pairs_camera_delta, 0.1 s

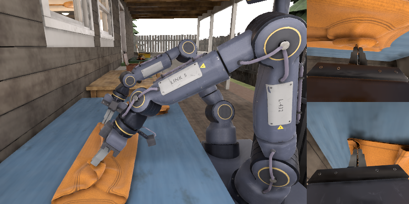R -223 91 872, -48 87 9, 87 47 13, 2. L -163 167 541, -64 74 20, 4 28 -96, 3. Base. Camera 363, -2 -96 -28

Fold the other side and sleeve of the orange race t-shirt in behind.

R: position x=+4 y=+2 z=+1 rotation rx=+0.0 ry=-0.3 rz=+0.7 grip=-1 | L: position x=+10 y=+7 z=+3 rotation rx=-0.1 ry=-0.1 rz=+0.2 grip=-2 | base forward=+0 left=+0 turn_left=+0.0
